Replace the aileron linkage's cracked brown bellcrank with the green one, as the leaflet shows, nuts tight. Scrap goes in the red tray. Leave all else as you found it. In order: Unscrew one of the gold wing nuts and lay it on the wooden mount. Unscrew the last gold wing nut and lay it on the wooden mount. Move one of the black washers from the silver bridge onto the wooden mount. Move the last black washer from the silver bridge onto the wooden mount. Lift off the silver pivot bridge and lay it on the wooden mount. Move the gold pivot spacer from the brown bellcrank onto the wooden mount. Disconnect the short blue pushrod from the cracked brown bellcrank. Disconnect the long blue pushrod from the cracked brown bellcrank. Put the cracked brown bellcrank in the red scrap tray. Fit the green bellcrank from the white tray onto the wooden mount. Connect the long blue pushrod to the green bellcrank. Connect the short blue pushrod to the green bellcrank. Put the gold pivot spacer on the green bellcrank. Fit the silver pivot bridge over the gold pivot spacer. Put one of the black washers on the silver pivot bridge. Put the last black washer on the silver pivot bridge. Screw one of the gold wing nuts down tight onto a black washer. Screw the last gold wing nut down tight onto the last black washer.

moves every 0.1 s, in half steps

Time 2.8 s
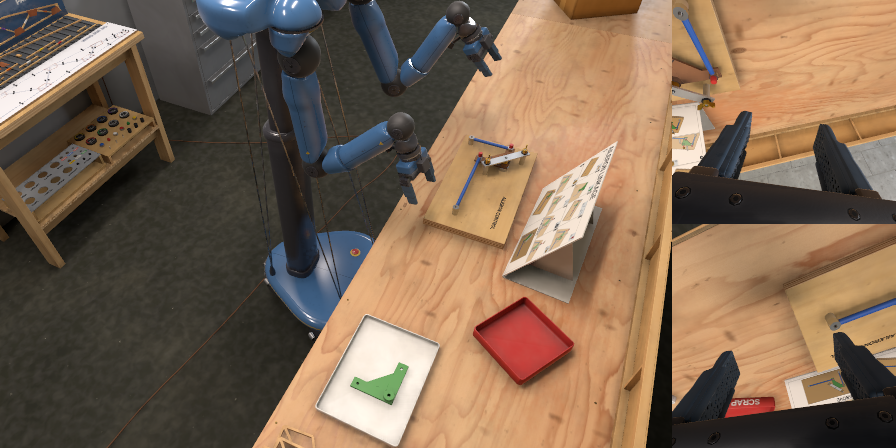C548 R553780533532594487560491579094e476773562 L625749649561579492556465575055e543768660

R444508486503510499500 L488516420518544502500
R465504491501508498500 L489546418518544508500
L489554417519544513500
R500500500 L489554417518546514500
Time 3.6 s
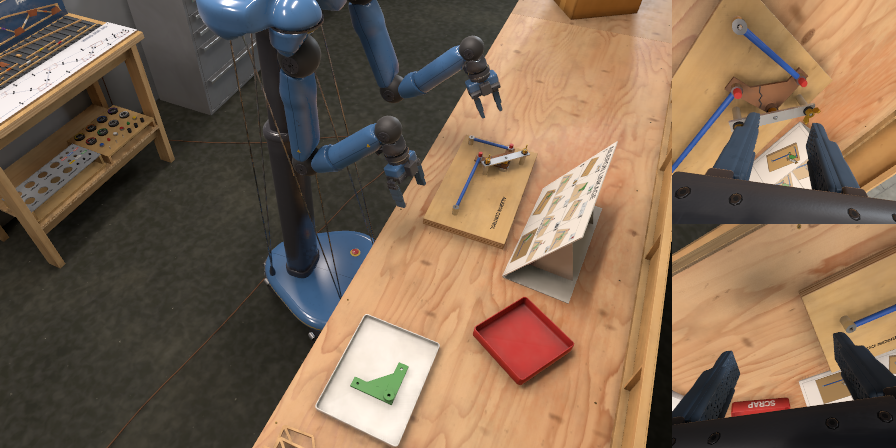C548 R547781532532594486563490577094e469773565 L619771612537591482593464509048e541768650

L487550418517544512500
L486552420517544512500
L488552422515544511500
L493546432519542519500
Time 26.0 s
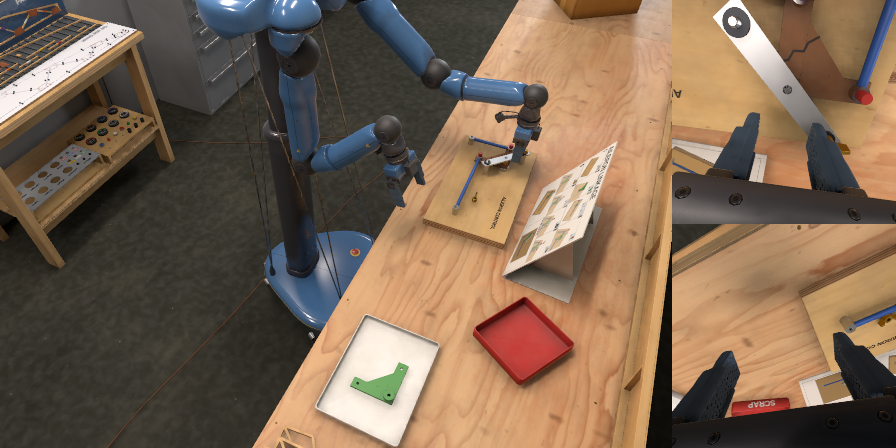C548 R547781532532594486563490577094e469773565 L643796588500600500549500587048e574739628

L547496484500520500500
L543498504500520500500
L530498525498518499500
L514496540498518499500
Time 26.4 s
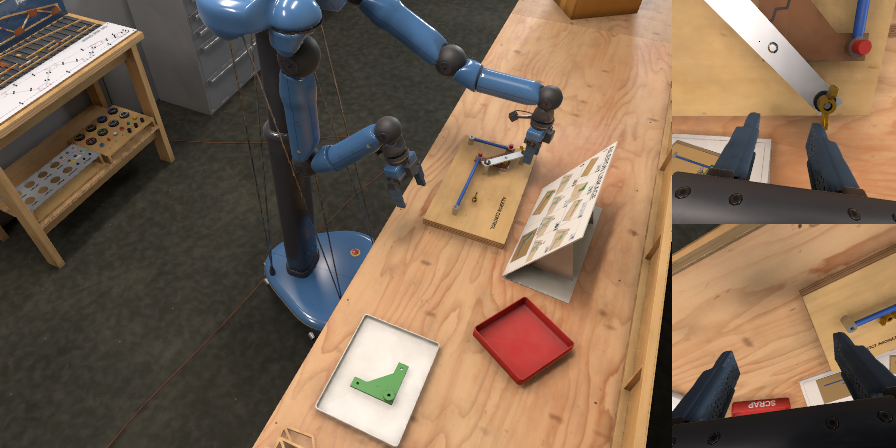C548 R547781531532594486563490577094e469773565 L651796588499600500561500579047e582727626

L494498551501518498500
L474500553501518498500
L457502547500518500500
L446502535502518501500
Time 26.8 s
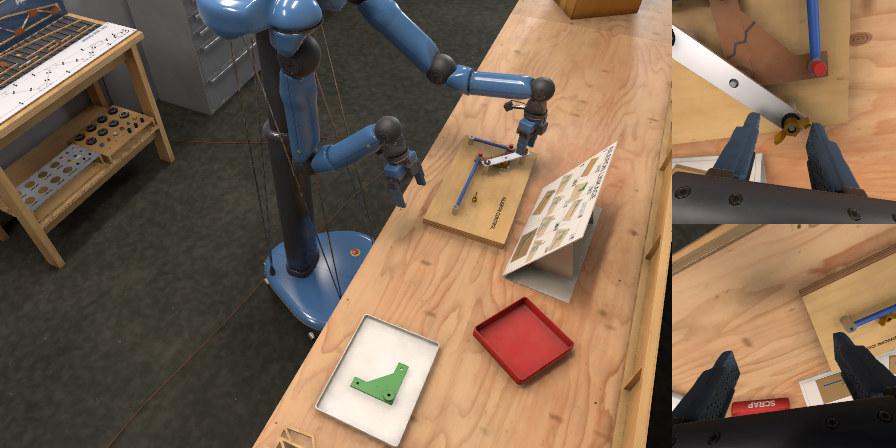C548 R547781532532594486563490577094e469773565 L648795597500600500571500571048e575741633

L449500515502518501500
L456500494499518502500
L471500474499518502500
L486500460502518501500
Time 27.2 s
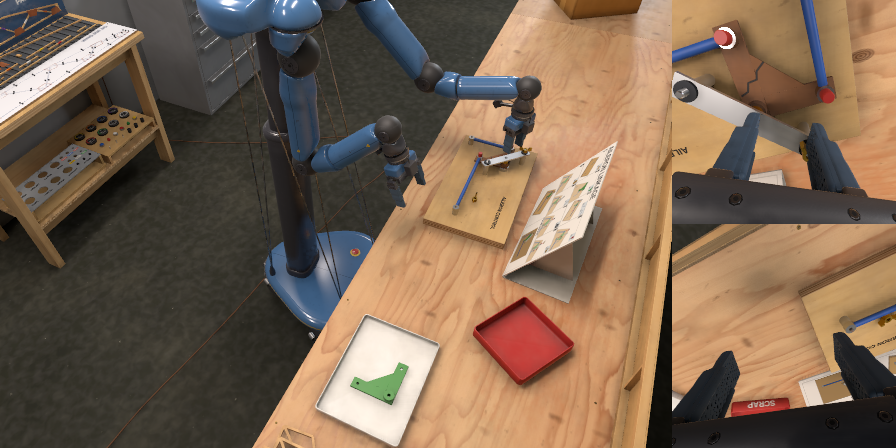C548 R547781532532594486563490577094e469773565 L638796598500600499581500558048e568748635

L505500453502518501500
L522498452500518500500
L535498463498518499500
L540498481500520500500
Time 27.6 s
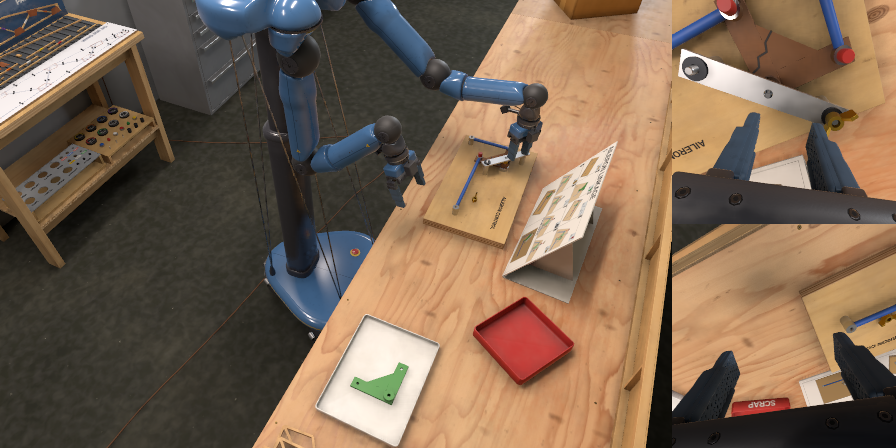C548 R547781532532594486563490577094e469773565 L642796589500600500588500547047e573740628

L538498506500520500500
L531498527498518499500
L517498545498518499500
L502498558500518500500
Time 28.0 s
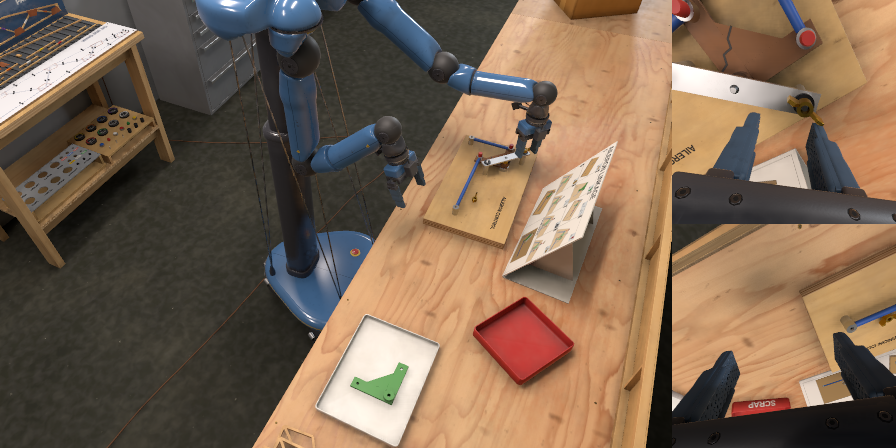C548 R547781531532594486563490577094e469773565 L648795592500600500594501535047e578736630

L484500560500518500500
L471500556501518498500
L463500536500518500500
L458500513502518501500
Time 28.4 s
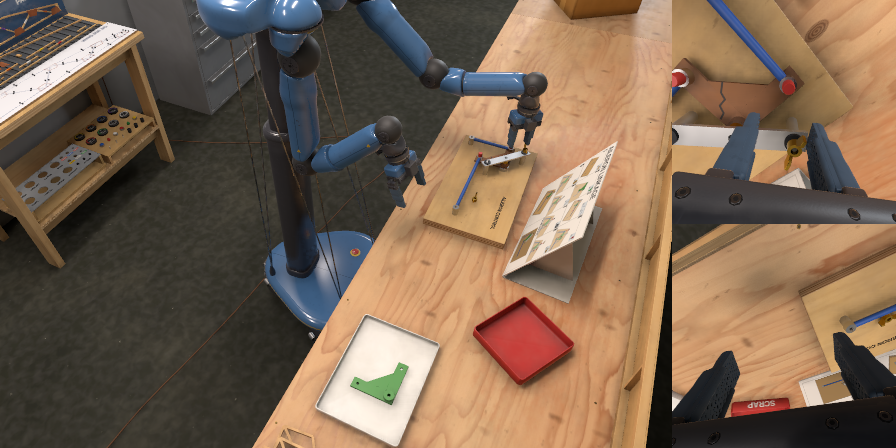C548 R547781532532594486563490577094e469773565 L644795604500600499598500519048e571746637

L461500489502518501500
L468500469500518500500
L483500455500518500500
L498500447500518500500
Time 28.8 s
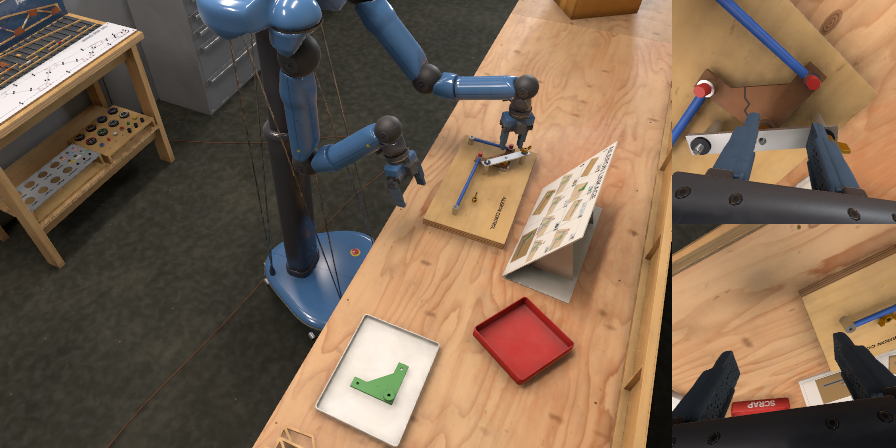C548 R547781532532594486563490577094e469773565 L637795599500600500600500505048e567749635

L514498452499518502500
L524498464499518502500
L519498481500512500500
hold
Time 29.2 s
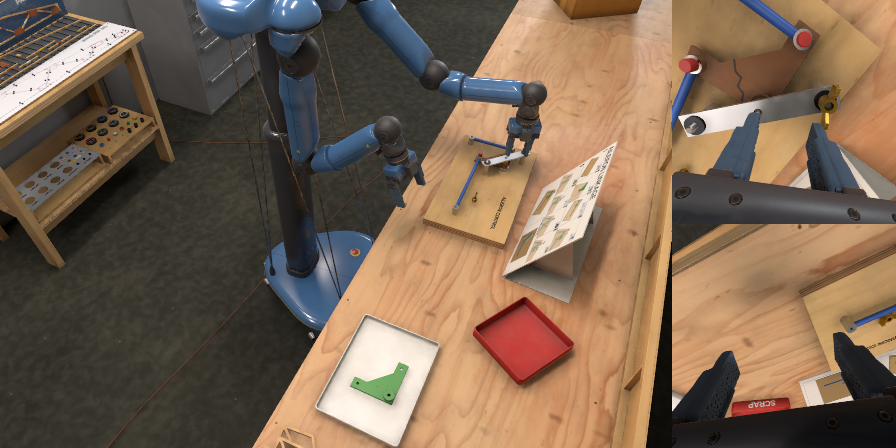C548 R547781532532594486563490577094e469773565 L640795591499600500600501494047e572743630

hold
L500498500
L504498501
L519498506500508500500
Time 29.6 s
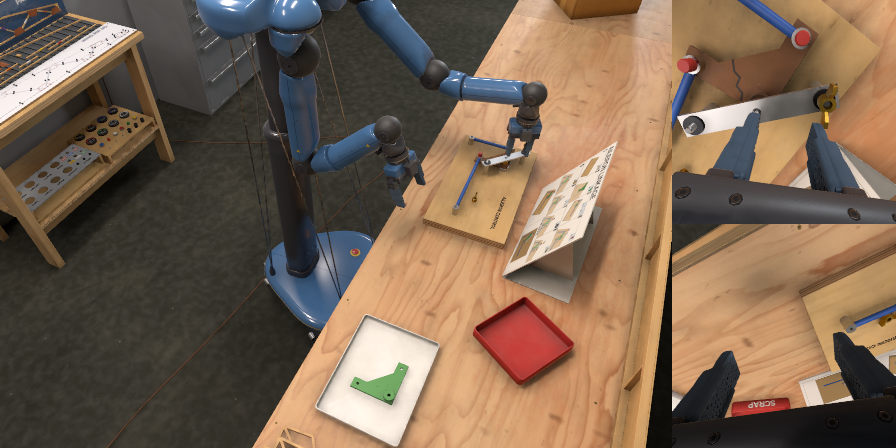C548 R547781532532594486563490577094e469773565 L641795591499600500600501493047e572742630

L533498515500516500500
L537498533499518497500
L531500548499518497500
L516500560500518500500
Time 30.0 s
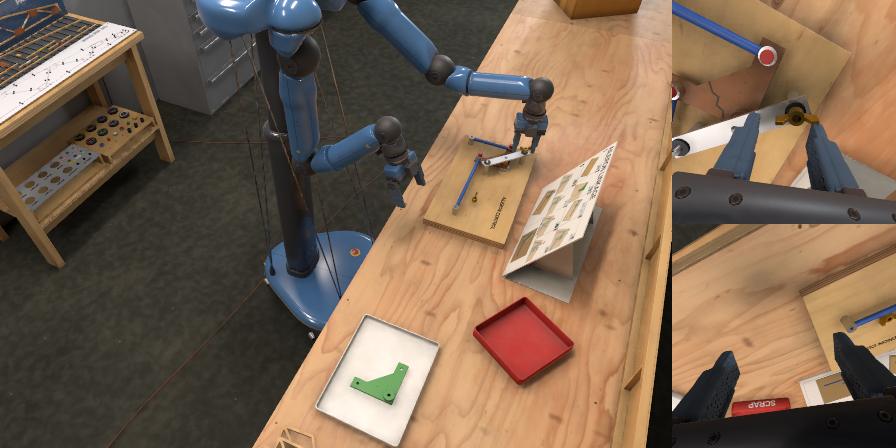C548 R547781531532594486563490577094e469773565 L647795597500600499598500480047e576739633

L501500561502518501500
L484500549501518498500
L470500532501518498500
L461500510502518501500
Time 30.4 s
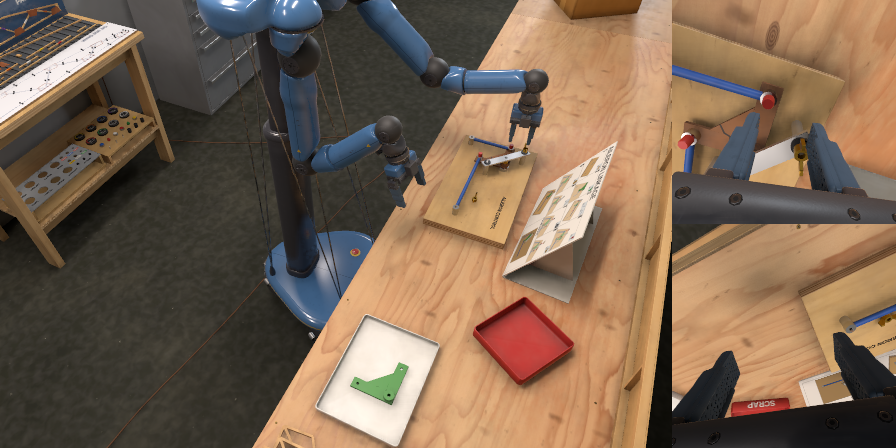C548 R547781532532594486563490577094e469773565 L646795607500600499595499468048e572746639

L458500488502518501500
L463500467502518501500
L473498455501518503500
L489498450499518502500
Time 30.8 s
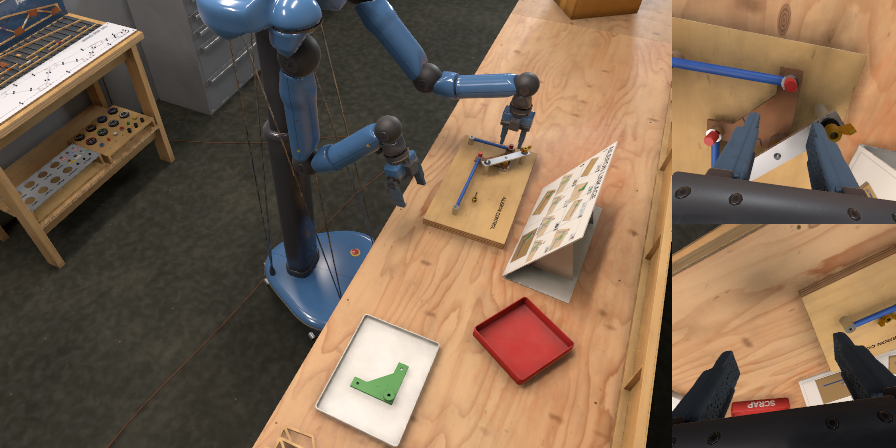C548 R547781532532594486563490577094e469773565 L638795602500600500588500453048e567750637

L508498456500518500500
L525498470500518500500
L537500489500518500500
L545500511498520499500
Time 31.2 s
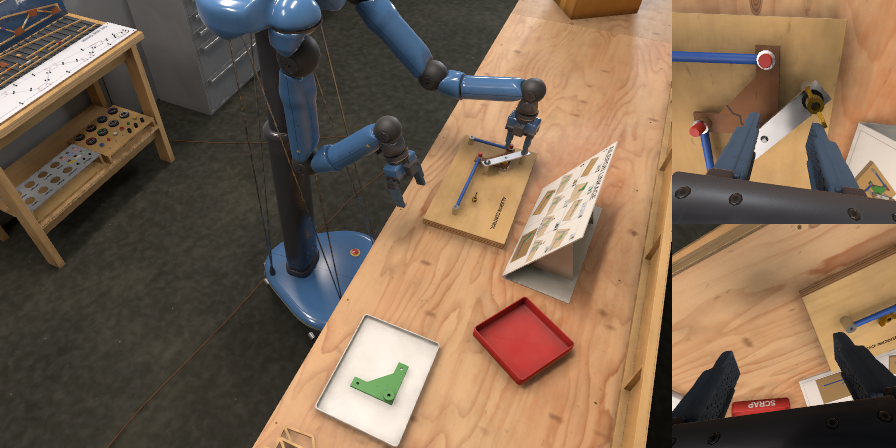C548 R547781532532594486563490577094e469773565 L641795596499600501582501443047e572743632

L546498528
L536502518499466497500
L523508501501420498500
L508510496500402500500
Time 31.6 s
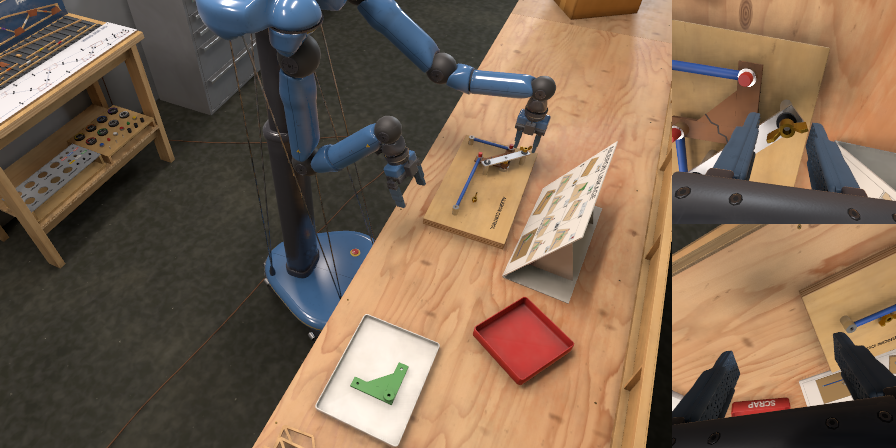C548 R547781532532594486563490577094e469773565 L649796599500600500589500454048e578738633

L501508496501406498500
L498506499501440498500
L498500499500480500500
hold
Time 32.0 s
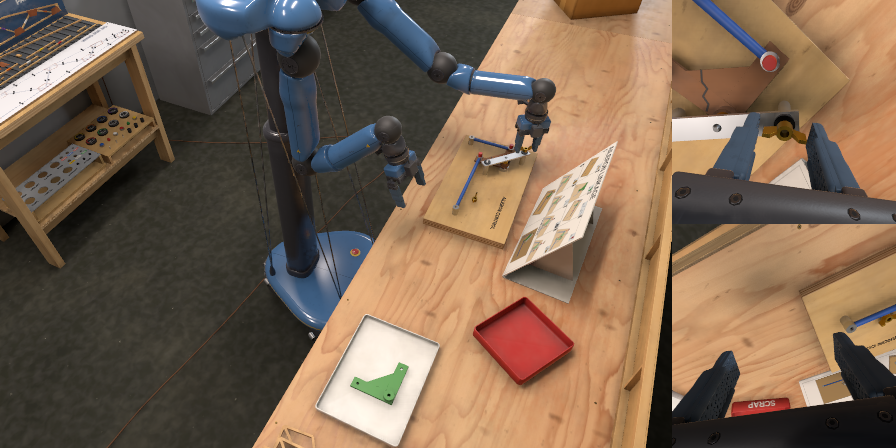C548 R547781532532594486563490577094e469773565 L650797598500600500600500508048e578737633

hold
L499500502500500500460
L500500500500500500460
L500500500500500500460
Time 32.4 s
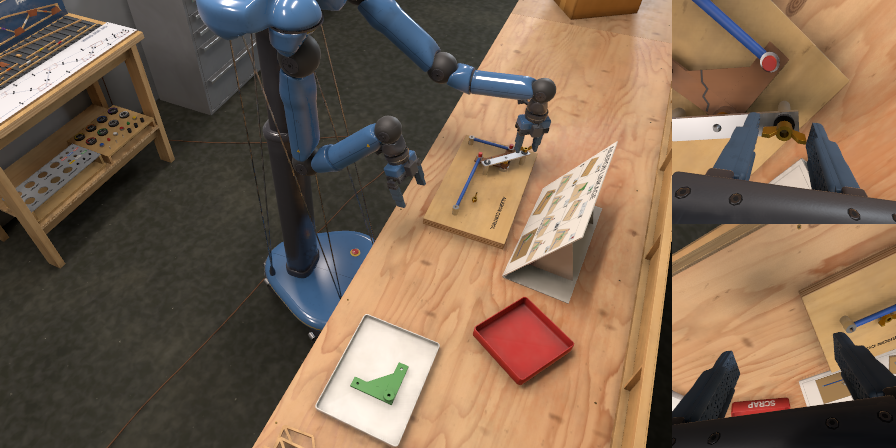C548 R547781532532594486563490577094e469773565 L650797598500600500600500508045e578737633

L500498500500500500460
L500498500500500500490
L500498500500500500490
L500498500500492500490
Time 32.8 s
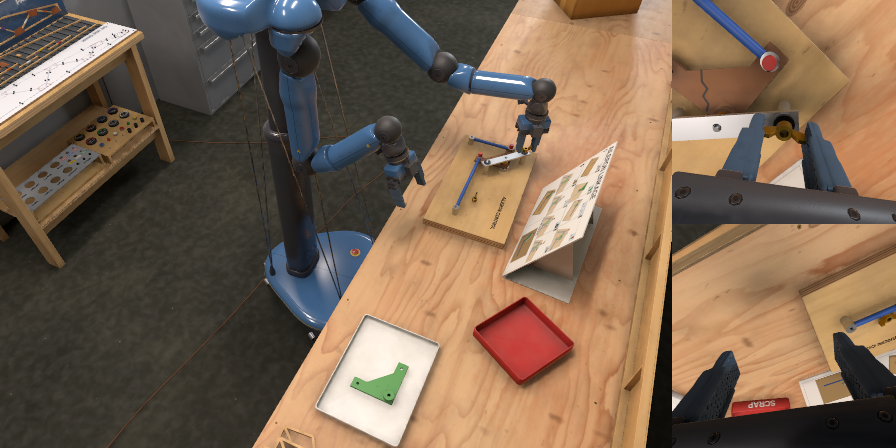C548 R547781532532594486563490577094e469773565 L650797598500600500600500508039e578737633

L500498500500452500500
L500498500500408500500
L500498500500388500500
L498498499500386500500
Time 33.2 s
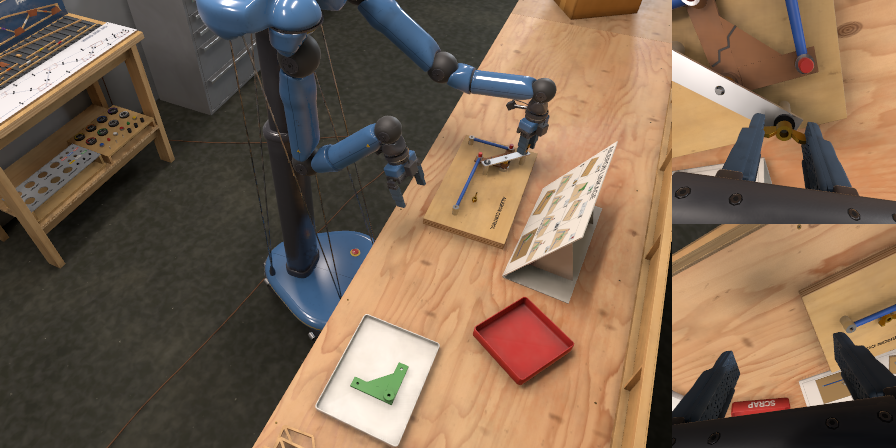C548 R547781532532594486563490577094e469773565 L650797598500600500571500570039e578737633

L498498499500386500500
L498498499500386500500
L498498499500384500500
L498500499500384500500
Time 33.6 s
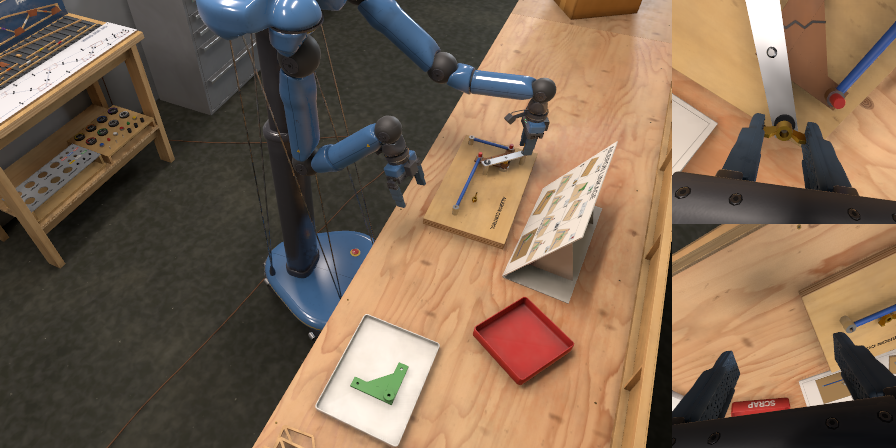C548 R547781532532594486563490577094e469773565 L650797598500600500490500600039e578737633

L500500500500386500500
L500500500500394500500
L498496499500434500500
L498494499
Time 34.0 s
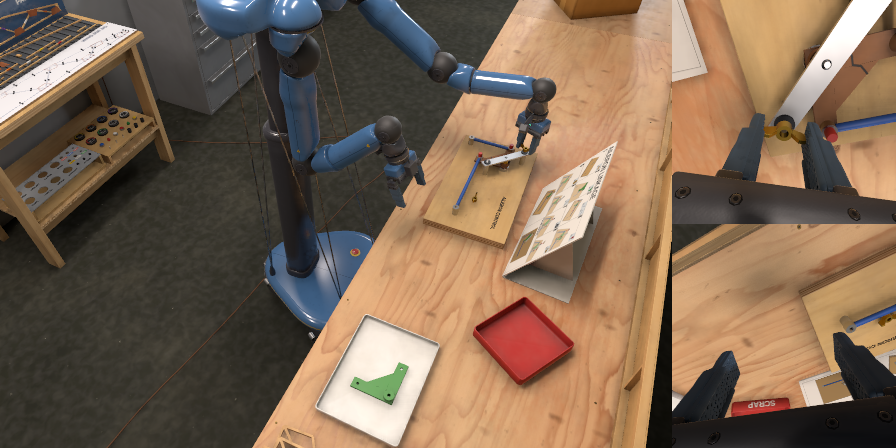C548 R547781532532594486563490577094e469773565 L650797598500600500434500575039e578737633

hold
L500498500500500500500
hold
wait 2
L498492499
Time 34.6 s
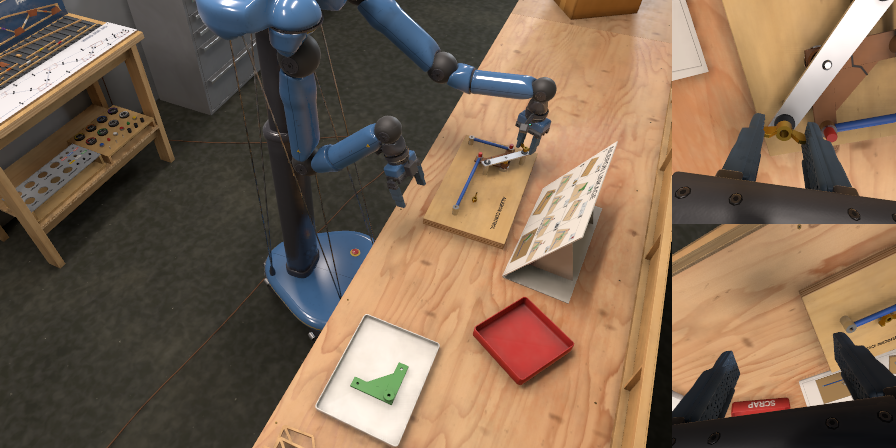C548 R547781532532594486563490577094e469773565 L650796598500600500434500575039e578737633

L495486496500504500500
L473482481500522500500
L447480464500540500500
L428488449500550500500
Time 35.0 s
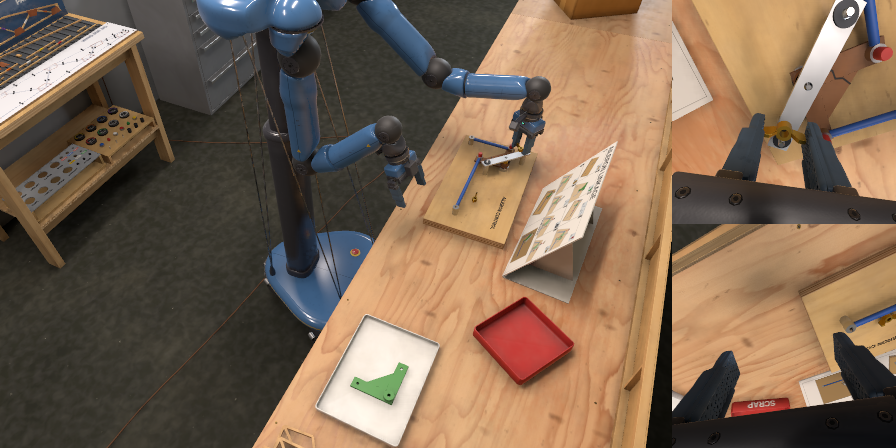C548 R547781532532594486563490577094e469773565 L642792593500600500452500588039e573742631

L421498445500554500500
L419502444500554500500
L421504445499554502500
L423510445499554502500
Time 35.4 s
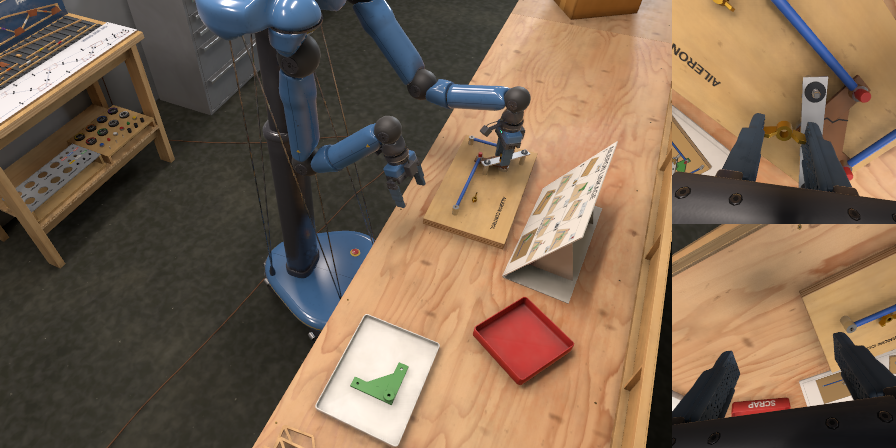C548 R547781532532594486563490577094e469773565 L624793580500600500492500600039e562749628

L426518448499554502500
L437538456500552500500
L451558465500548500500
L468568477500544500500
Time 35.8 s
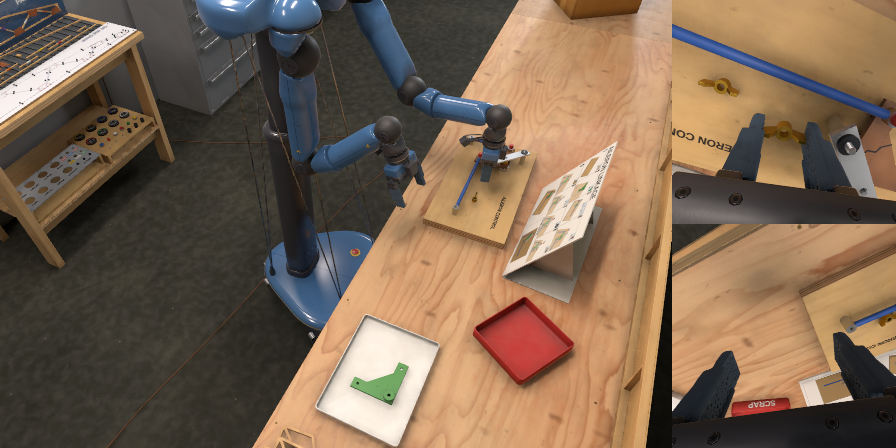C548 R547781532532594486563490577094e469773565 L611803571500600500531500595039e554754626

L481566487500540500500
L493544496500524500500
L498518499
L500504500
